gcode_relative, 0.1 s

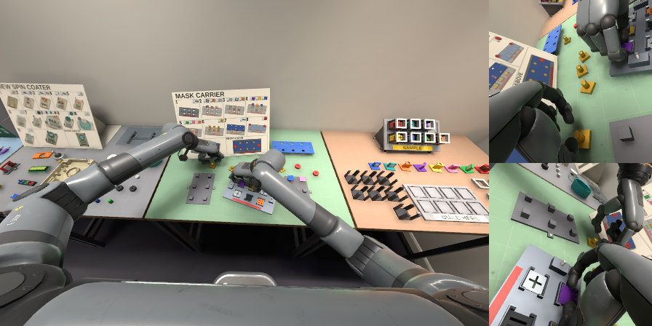R 494 23 15, 0 1 -100, 50 87 1, 9, tips 17 28 108, 25 62 109, 6 44 67, -13 42 60. L 597 164 30, 1 1 -100, -39 92 0, 8, tips 17 -29 108, 25 -64 109, 6 -44 75, -13 -40 67. Base. Camera 126 2 618, 62 2 -78, 3 -100 0

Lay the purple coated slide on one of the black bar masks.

T1 G91 G1 X0.0 Y0.0 Z-0.8 A0.0 B0.0 C0.0 S0.0
